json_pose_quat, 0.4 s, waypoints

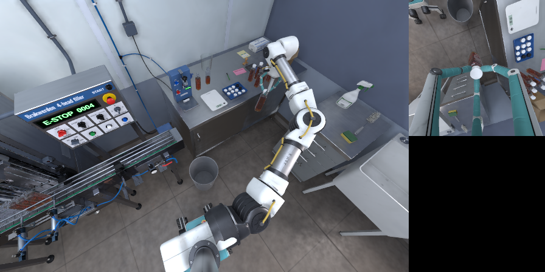R 558 -675 1298, 8 -7 -99, 74 -66 10, 25, tips 0 -20 198, 16 8 198, -17 10 198. Base. Camera 39 -37 1998, 47 -20 -86, -40 -91 0
{"arm": {"position": [0.558, -0.675, 1.298], "rotation": [0.046, 0.911, 0.409, 0.022], "gripper": 0.025, "thumb": [0.000, -0.020, 0.198], "index": [0.016, 0.008, 0.198], "middle": [-0.017, 0.010, 0.198]}, "base": [0.000, 0.000, 0.000]}

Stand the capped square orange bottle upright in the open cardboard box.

{"arm": {"position": [0.558, -0.674, 1.299], "rotation": [0.049, 0.911, 0.409, 0.019], "gripper": 0.022, "thumb": [0.000, 0.010, 0.187], "index": [-0.017, -0.014, 0.180], "middle": [0.018, -0.014, 0.180]}, "base": [0.008, -0.110, 0.028]}
